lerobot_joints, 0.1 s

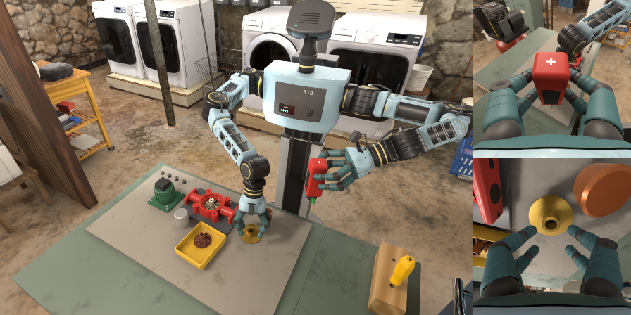R joints 92 7 -105 66 -92 67 135, 584 9 55, 23 7 -97, -27 96 0, 44, tips 18 -30 131, 19 30 131, -19 30 131, -19 -30 131. L joints 107 76 -98 109 -42 45 -138, 516 172 297, 38 -81 -44, -91 -42 -1, 35, tips 18 24 130, 19 -27 131, -19 -27 131, -19 24 131. Torso joints 726. Base. Camera 1096 223 766, -71 -36 -60, -44 90 -2
{"right_j1.pos": 91.7, "right_j2.pos": 7.0, "right_j3.pos": -105.2, "right_j4.pos": 65.6, "right_j5.pos": -92.4, "right_j6.pos": 66.6, "right_j7.pos": 135.1, "right_grip.pos": 39, "right_thumb_x.pos": 18.5, "right_thumb_y.pos": -30.1, "right_thumb_z.pos": 130.9, "right_index_x.pos": 18.6, "right_index_y.pos": 30.1, "right_index_z.pos": 131.0, "right_middle_x.pos": -18.6, "right_middle_y.pos": 29.6, "right_middle_z.pos": 131.2, "right_ring_x.pos": -18.6, "right_ring_y.pos": -29.7, "right_ring_z.pos": 131.3, "left_j1.pos": 107.3, "left_j2.pos": 75.6, "left_j3.pos": -98.4, "left_j4.pos": 109.3, "left_j5.pos": -41.6, "left_j6.pos": 44.6, "left_j7.pos": -138.0, "left_grip.pos": 31, "left_thumb_x.pos": 18.4, "left_thumb_y.pos": 24.3, "left_thumb_z.pos": 129.9, "left_index_x.pos": 18.6, "left_index_y.pos": -26.6, "left_index_z.pos": 131.4, "left_middle_x.pos": -18.6, "left_middle_y.pos": -26.6, "left_middle_z.pos": 131.4, "left_ring_x.pos": -18.6, "left_ring_y.pos": 24.3, "left_ring_z.pos": 130.8, "t1.pos": 725.6, "forward.pos": 0.0, "left.pos": 0.0, "turn_left.pos": 0.0}

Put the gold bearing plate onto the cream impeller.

{"right_j1.pos": 91.1, "right_j2.pos": 6.9, "right_j3.pos": -105.5, "right_j4.pos": 65.1, "right_j5.pos": -92.7, "right_j6.pos": 66.1, "right_j7.pos": 134.9, "right_grip.pos": 32, "right_thumb_x.pos": 18.5, "right_thumb_y.pos": -25.6, "right_thumb_z.pos": 130.4, "right_index_x.pos": 18.6, "right_index_y.pos": 23.1, "right_index_z.pos": 130.0, "right_middle_x.pos": -18.6, "right_middle_y.pos": 22.1, "right_middle_z.pos": 130.2, "right_ring_x.pos": -18.6, "right_ring_y.pos": -22.2, "right_ring_z.pos": 130.3, "left_j1.pos": 107.3, "left_j2.pos": 75.6, "left_j3.pos": -98.3, "left_j4.pos": 109.4, "left_j5.pos": -41.5, "left_j6.pos": 44.6, "left_j7.pos": -138.0, "left_grip.pos": 18, "left_thumb_x.pos": 18.4, "left_thumb_y.pos": -5.8, "left_thumb_z.pos": 115.9, "left_index_x.pos": 19.6, "left_index_y.pos": 19.4, "left_index_z.pos": 103.5, "left_middle_x.pos": -17.6, "left_middle_y.pos": 19.5, "left_middle_z.pos": 103.4, "left_ring_x.pos": -17.6, "left_ring_y.pos": -19.6, "left_ring_z.pos": 103.8, "t1.pos": 725.7, "forward.pos": -0.1, "left.pos": -0.2, "turn_left.pos": 0.0}
